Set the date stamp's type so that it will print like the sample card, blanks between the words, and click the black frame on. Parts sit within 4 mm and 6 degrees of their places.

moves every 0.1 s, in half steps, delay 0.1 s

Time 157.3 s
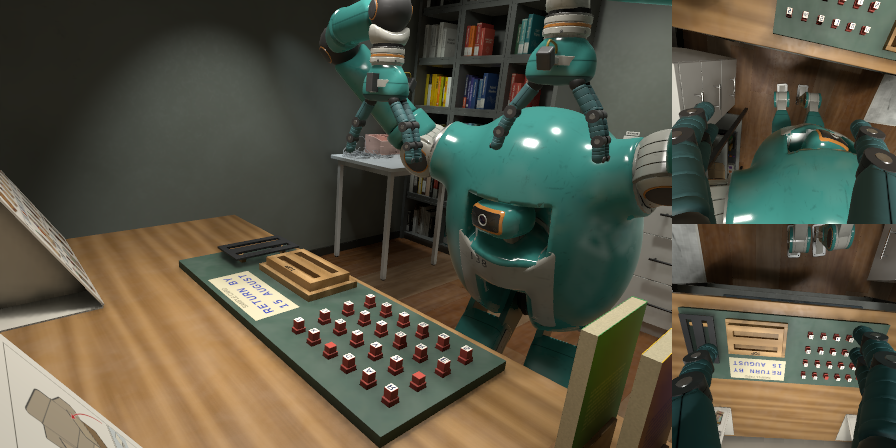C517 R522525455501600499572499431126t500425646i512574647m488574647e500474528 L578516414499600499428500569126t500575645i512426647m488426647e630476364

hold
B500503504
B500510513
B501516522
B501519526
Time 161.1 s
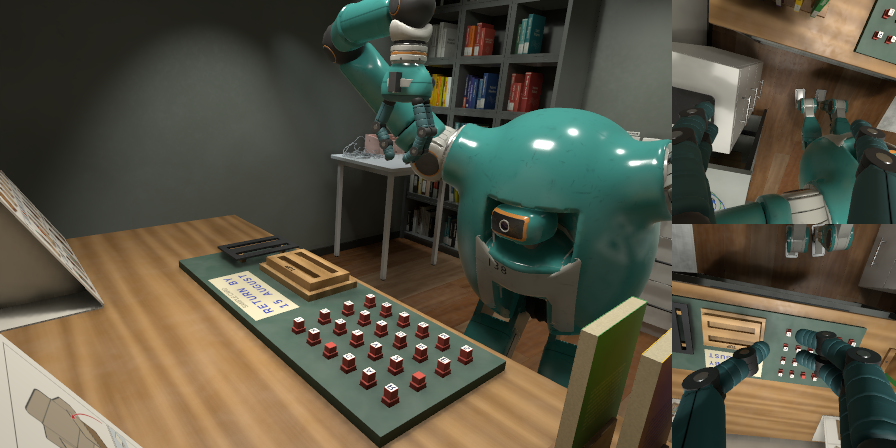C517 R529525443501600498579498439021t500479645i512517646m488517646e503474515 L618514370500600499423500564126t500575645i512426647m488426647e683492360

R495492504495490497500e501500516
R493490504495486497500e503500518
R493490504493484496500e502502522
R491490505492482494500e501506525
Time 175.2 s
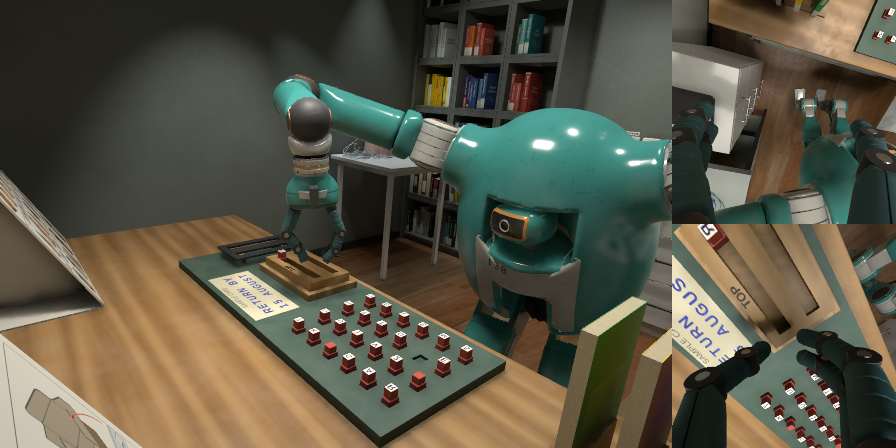C517 R497571431507600505599492512024t500479646i512520647m488520647e479504502 L618514370500600499423500564126t500575645i512426647m488426647e683492360

R568500416498500501500e509486400
R568500416499498502500e515492398
R568500418e520498401
R568500418e526500403
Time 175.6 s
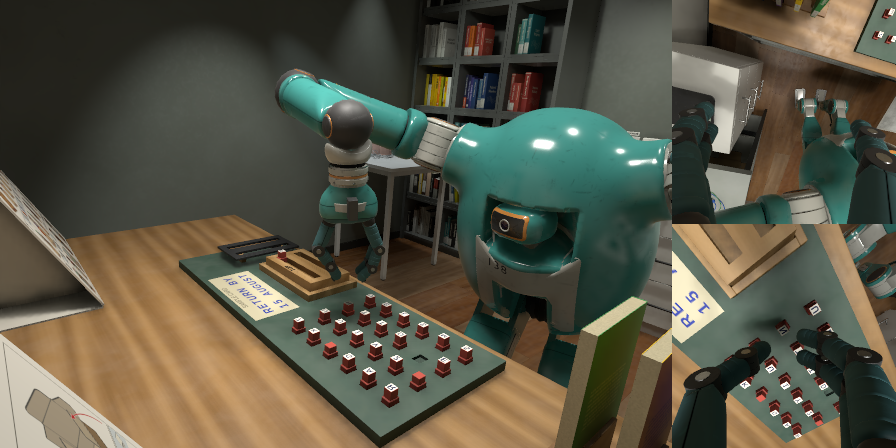C517 R512571413506600505599493512024t500479646i512520647m488520647e481502479 L618514370500600499423500564126t500575645i512426647m488426647e683491360

R568498416e535496405
R568500416498498501500e542502405
R568500416e548504407
R566504419
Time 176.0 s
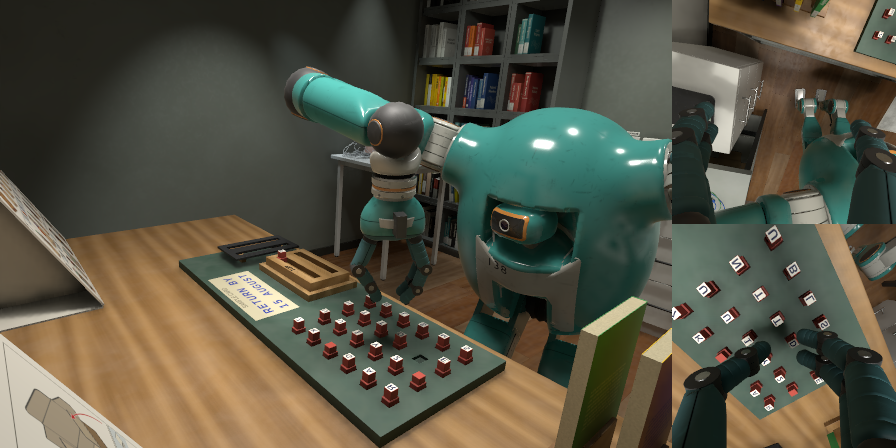C517 R526571394506600504599493513024t500479646i512520647m488520647e490502458 L618514370500600499423500564126t500575645i512426647m488426647e683492360

R564508419499500502500
R557518430
R543530448498498501500
R525536470
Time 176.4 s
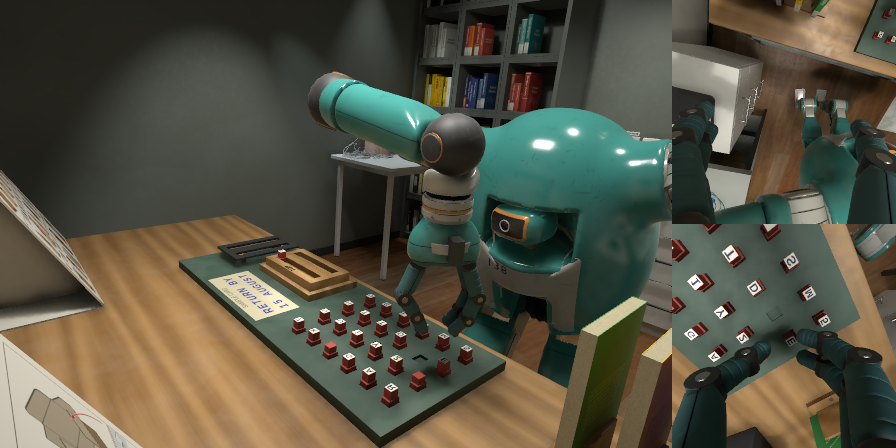C517 R539575378505600504599494514024t500479646i512520647m488520647e502506442 L618514370500600499423500564126t500575645i512426647m488426647e683492360

R509532487
R503524497
hold
R500502500
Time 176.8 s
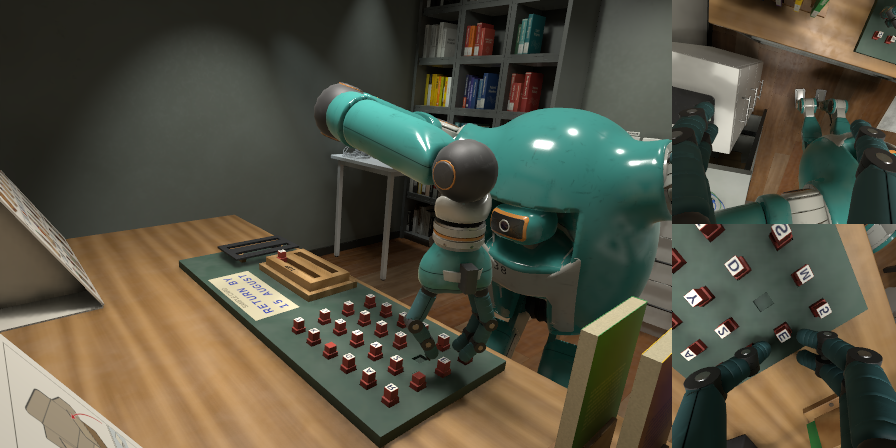C517 R540580377505600504599494514024t500479646i512520647m488520647e503509440 L618514370500600499423500564126t500575645i512426647m488426647e683492360

hold
hold
R498514501t500505500i500495500m500495500
R498528501
R500526500t500505500i500495500m500495500
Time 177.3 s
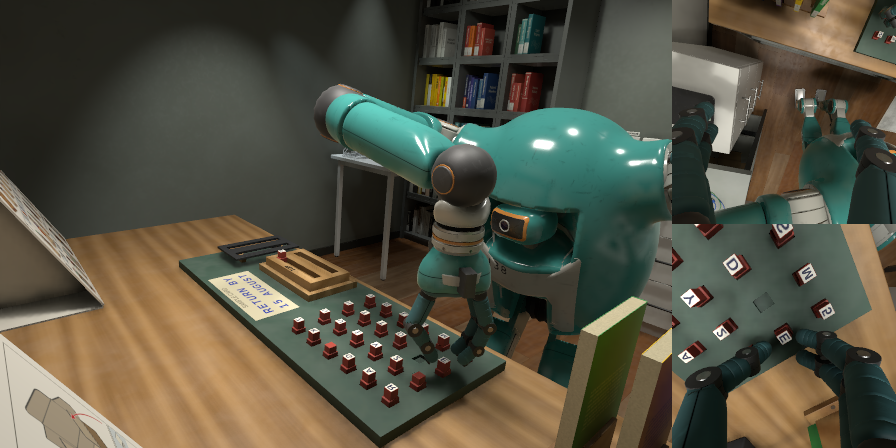C517 R540583377505600504599494514018t500482646i512517647m488517647e502510439 L618514370500600499423500564126t500575645i512426647m488426647e683492360

R500514500t500505500i500495500m500495500
R500506500t500505500i500495500m500495500
Rt500505500i500495500m500495500
Rt500503499i500497499m500497499
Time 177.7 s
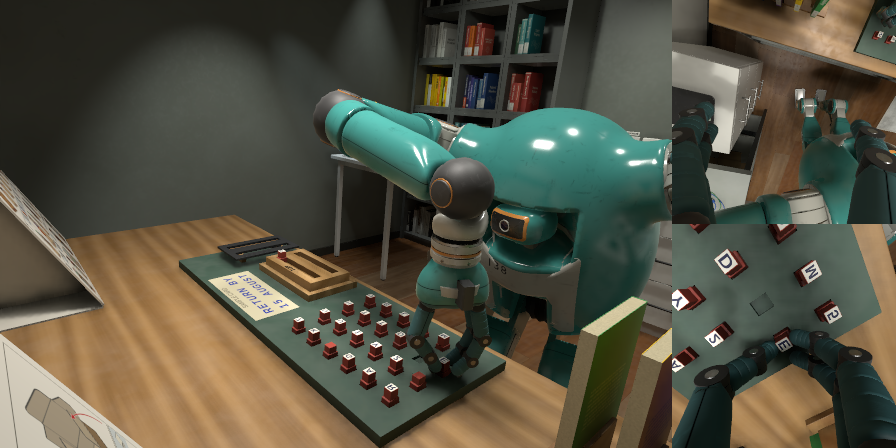C517 R540585377505600504599494514008t500487646i512513647m488511647e502511439 L618514370500600499423500564126t500575645i512426647m488426647e683492360

R500498500t500506497i500495498m500496498
R500490500
R498480501t500506498i500493498m500497499
R495464505
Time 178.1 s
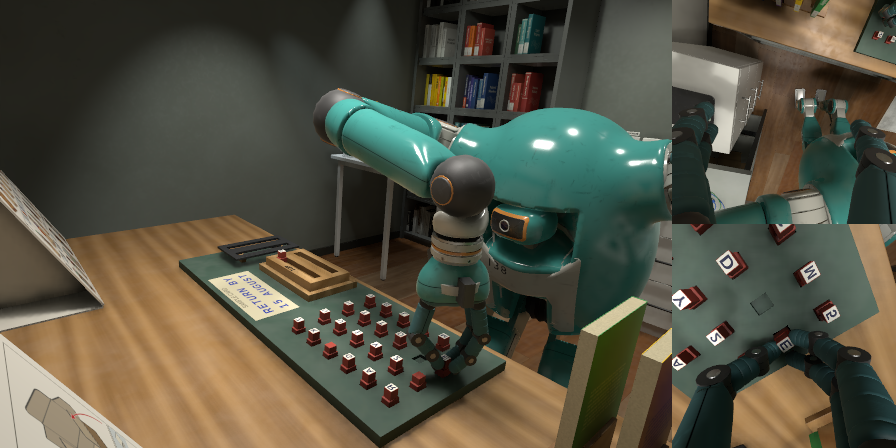C517 R540582377505600504599494514004t500489645i512513647m488508645e502510439 L618514370500600499423500564126t500575645i512426647m488426647e683492360

R488452516t500504499
R471454535i500492497m500499500
R454462557t500505498
R442476573
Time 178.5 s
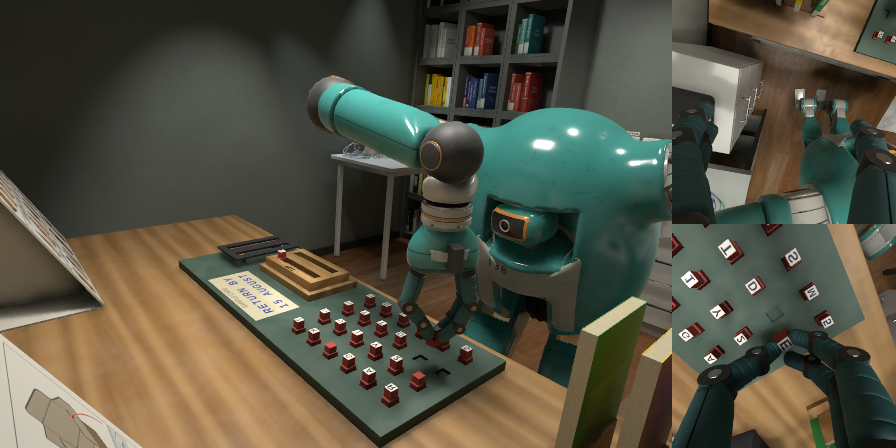C517 R534573384505600503599495514003t500489645i512512647m488506645e496505448 L618514370500600499423500564126t500575645i512426647m488426647e683492360

R435488579e446484582
R434496581e450488587
R434500581e455490592
R434502583e460500593
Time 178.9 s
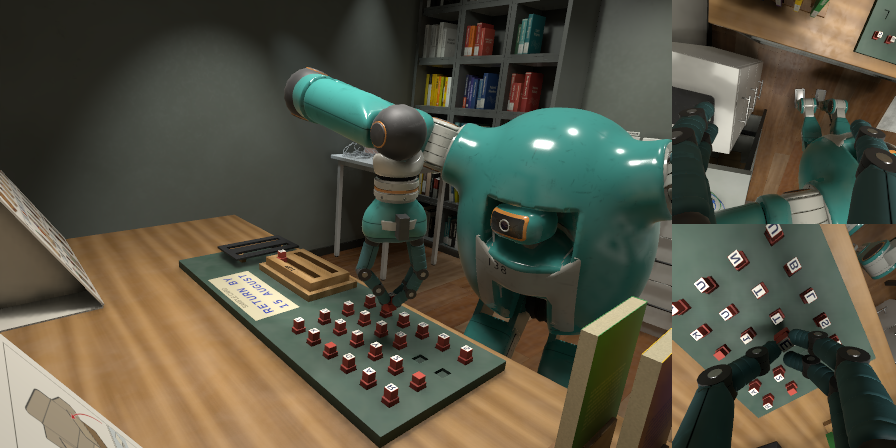C517 R520571403505600503599495514003t500489645i512512647m488506645e485502468 L618514370500600499423500564126t500575645i512426647m488426647e683492360

R434500581e465502597
R434500581e472502599
R434500581e482500597
R434500581
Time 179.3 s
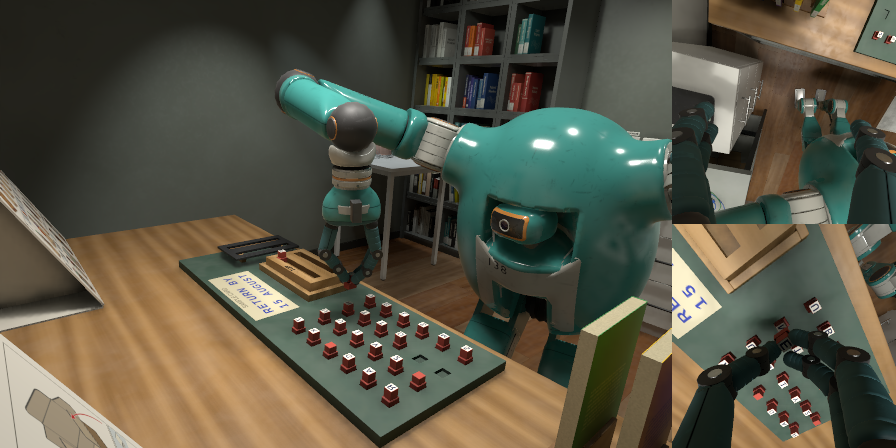C517 R505571421505600503599495514003t500489645i512512647m488506645e480502489 L618514370500600499423500564126t500575645i512426647m488426647e683492360

R434500581
R436500581
R436500581
R437500576
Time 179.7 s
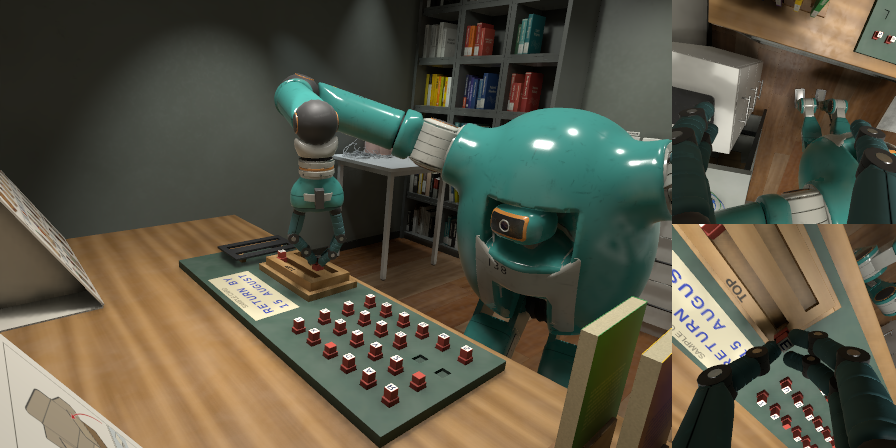C517 R491571439505600503599495514003t500489645i512512647m488506645e480504511 L618514370500600499423500564126t500575645i512426647m488426647e683492360

R439502571
R449504560
R462506548
R476508532
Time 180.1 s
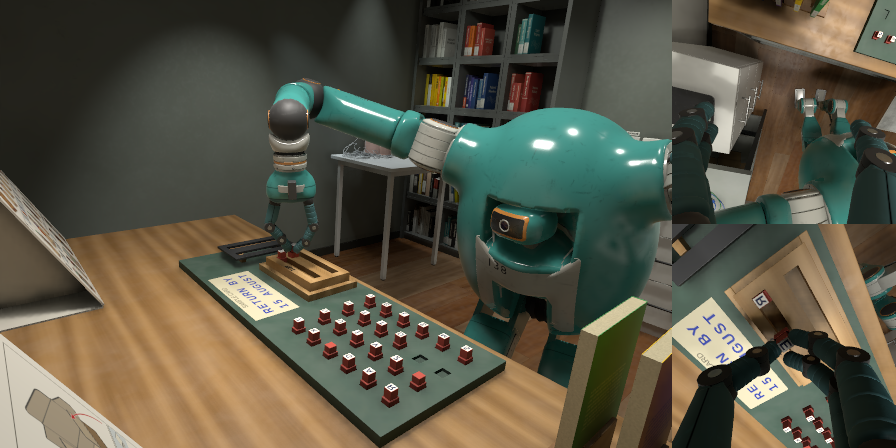C517 R480572453505600503599495514003t500489645i512512647m488506645e483506525 L618514370500600499423500564126t500575645i512426647m488426647e683492360

R486510516
R493506506
hold
hold
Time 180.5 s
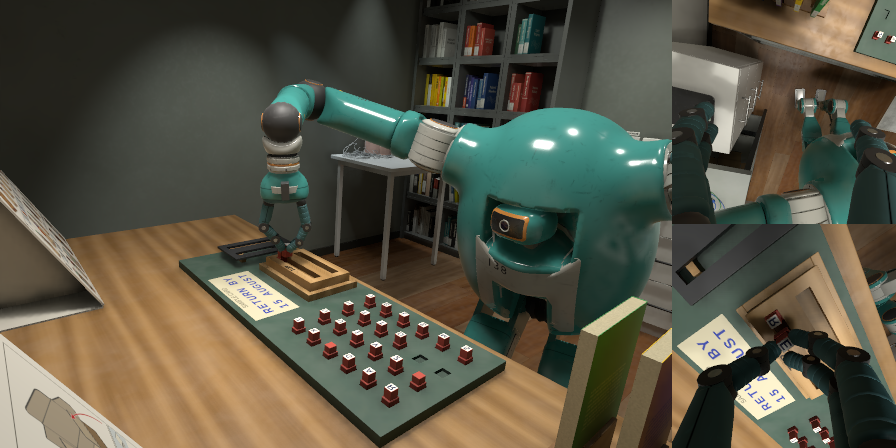C517 R478573455504600504599495514003t500489645i512512647m488506645e484506527 L618514370500600499423500564126t500575645i512426647m488426647e683492360

hold
R497504503499504496500
R495508505500508494500
R497510505
R500510500
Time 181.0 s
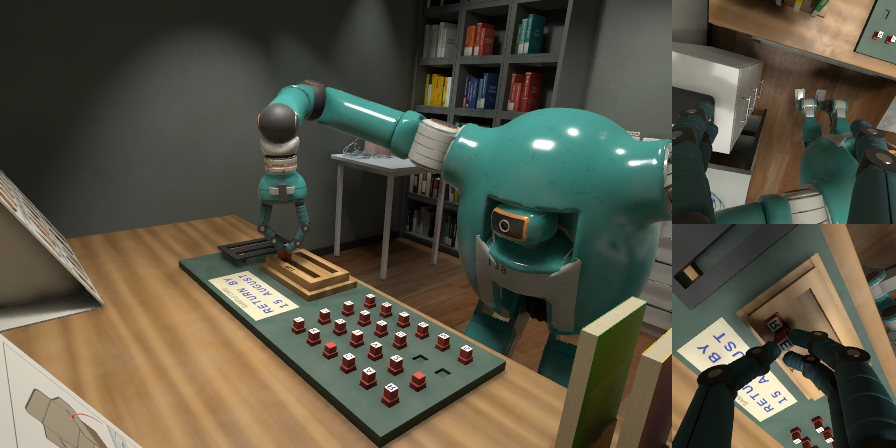C517 R478574456507600504599492511003t500489645i512512647m488506645e484506527 L618514370500600499423500564126t500575645i512426647m488426647e683492360

R500508500t500504499i500491497
R500510500
R499510502
R499510502
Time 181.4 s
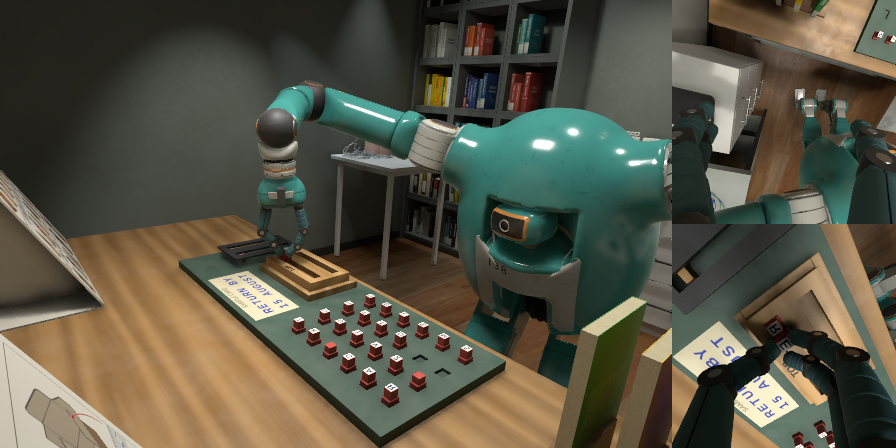C517 R478577456507600504599492511003t500488646i512512647m488506645e484507527 L618514370500600499423500564126t500575645i512426647m488426647e683492360

R499510502
R500508500
R500504500
R500502500
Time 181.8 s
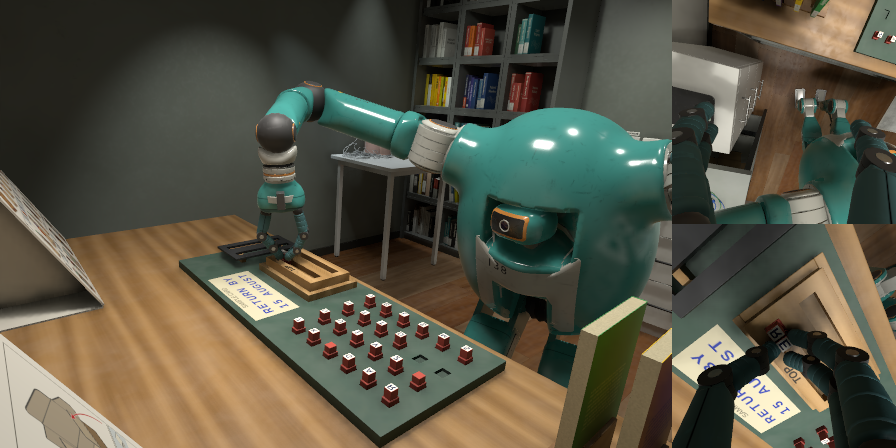C517 R477578457507600504599492511003t500489646i512512647m488506645e484507527 L618514370500600499423500564126t500575645i512426647m488426647e683492360

hold
R500502500499500498500
hold
hold
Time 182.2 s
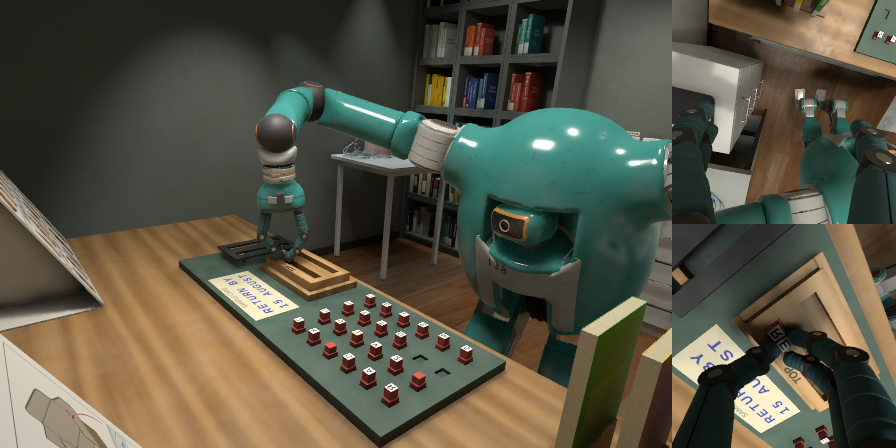C517 R477578457508600503599492511003t500489645i512512647m488506645e484507527 L618514370500600499423500564126t500575645i512426647m488426647e683492360

Rt500504499i500494498
Rt500501499i500498499
Rt500499500i500501500m500501500
Rt500497500i500502500m500503500
Rt500496500i500503499m500504500
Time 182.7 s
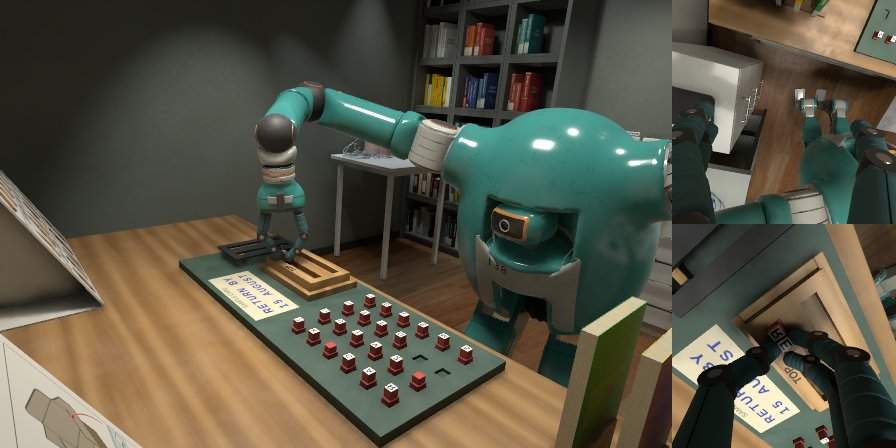C517 R477578457508600503599492511004t500489645i512514648m488507645e484507527 L618514370500600499423500564126t500575645i512426647m488426647e683492360

Rt500494500i500504499m500505500
Rt500490500i500507499m500510501
Rt500489501i500505500
Rt500490501i500503500m500507501
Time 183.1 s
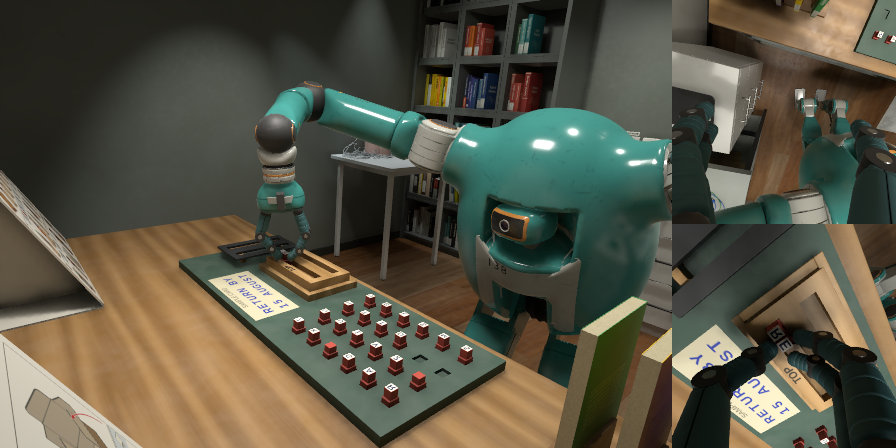C517 R477578457508600503599492511016t500483644i512519647m488514645e484507527 L618514370500600499423500564126t500575645i512426647m488426647e683492360

Rm500504501
R498498501t500494501
R498484501
R501470498t500499501
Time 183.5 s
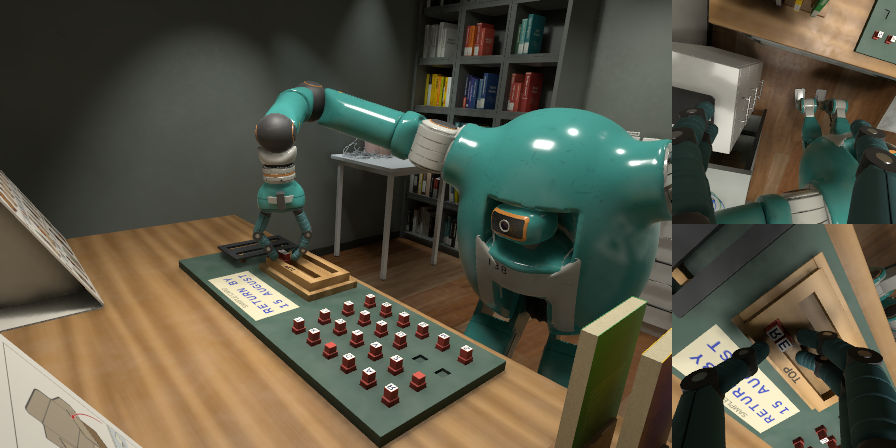C517 R477578457508600503599492511027t500475645i512520647m488519646e484507528 L618514370500600499423500564126t500575645i512426647m488426647e683492360

R512466484t500504500m500501500
R524472468
R540482451501500502500t500504500e487490456
R551490438e485488440
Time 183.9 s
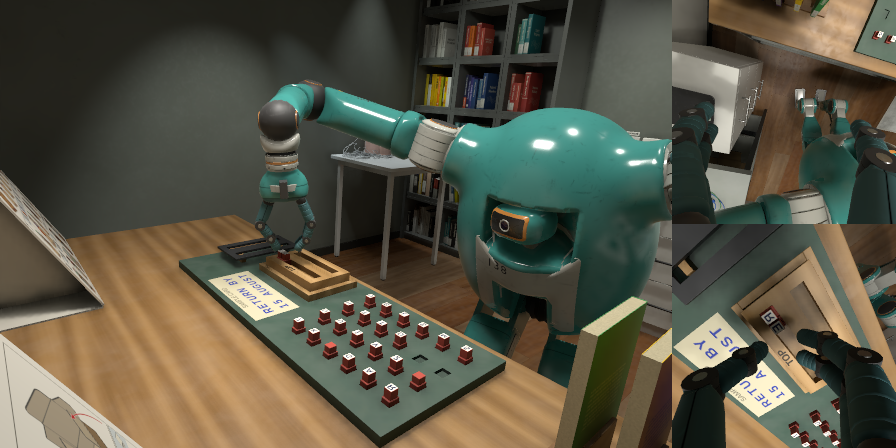C517 R481571452508600503599492511025t500477646i512520647m488520646e482505522 L618514370500600499423500564126t500575645i512426647m488426647e683492360

R558496427501498502500t500501500e484488423
R562500424e487490416
R560500425
R560500425498498501500
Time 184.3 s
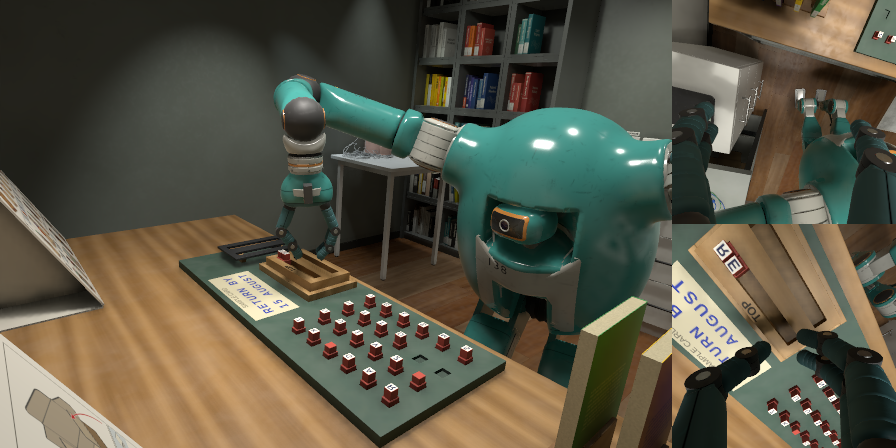C517 R494571436507600504599493511024t500479646i512520647m488520646e479503504 L618514370500600499423500564126t500575645i512426647m488426647e683491360

R562500424
R560500427499498502500
R558506427e513496409
R555516430e518498412
